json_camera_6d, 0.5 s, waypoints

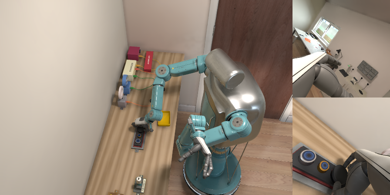R -36 217 1990, 4 64 77, -93 -26 26, 28, tips 17 18 107, 16 77 108, 6 45 63. L 194 289 1223, -60 71 -36, -78 -43 45, 96, tips 15 12 123, 21 -106 124, 4 -106 125. Base. Camera 1691, -4 -64 -77
{"right": {"position": [-0.036, 0.217, 1.990], "rotation": [-0.371, 0.723, -0.583, -0.928, -0.264, 0.263], "gripper": 0.028, "thumb": [0.017, 0.018, 0.107], "index": [0.016, 0.077, 0.108], "middle": [0.006, 0.045, 0.063]}, "left": {"position": [0.194, 0.289, 1.223], "rotation": [-0.167, -0.555, -0.815, -0.781, -0.431, 0.453], "gripper": 0.096, "thumb": [0.015, 0.012, 0.123], "index": [0.021, -0.106, 0.124], "middle": [0.004, -0.106, 0.125]}, "base": [0.000, 0.000, 0.000]}

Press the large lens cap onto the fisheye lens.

{"right": {"position": [-0.036, 0.217, 1.991], "rotation": [-0.370, 0.717, -0.590, -0.929, -0.265, 0.260], "gripper": 0.033, "thumb": [0.015, 0.014, 0.110], "index": [0.015, 0.081, 0.111], "middle": [0.006, 0.044, 0.068]}, "left": {"position": [0.194, 0.288, 1.222], "rotation": [-0.167, -0.555, -0.815, -0.780, -0.431, 0.453], "gripper": 0.096, "thumb": [0.015, 0.012, 0.123], "index": [0.021, -0.106, 0.124], "middle": [0.004, -0.106, 0.125]}, "base": [0.000, 0.000, 0.000]}
